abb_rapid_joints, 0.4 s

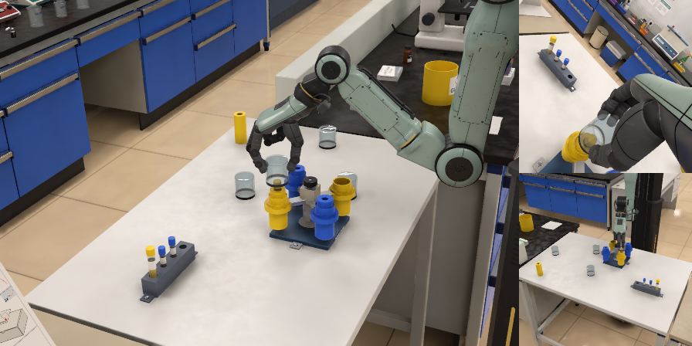R joints -36 0 133 2 -96 -3, 413 279 1022, 0 0 -100, 76 64 0, 43, tips 20 23 149, 31 85 150, 9 85 150, -13 52 68. Torso joints 741. Base. Camera -667 1249 1755, 68 -58 -46, -66 -75 -3
MoveAbsJ [-36.3,-0.4,133.1,2.3,-95.8,-2.7], vmax, fine, tool0;
g_MoveTo 42.7;
Set_thumb [19.7,23.4,148.7];
Set_index [31.4,85.0,150.1];
Set_middle [8.5,85.3,149.8];
Set_ring [-13.3,51.6,68.0];
Set_torso [741.2];
Set_base [0.0,0.0,0.0];

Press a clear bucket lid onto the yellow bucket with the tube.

MoveAbsJ [-36.3,-2.7,130.6,2.3,-90.9,-2.9], vmax, fine, tool0;
g_MoveTo 28.0;
Set_thumb [21.6,46.7,144.4];
Set_index [29.0,73.1,147.7];
Set_middle [8.2,74.1,146.5];
Set_ring [-13.3,50.9,68.2];
Set_base [0.1,0.0,0.0];
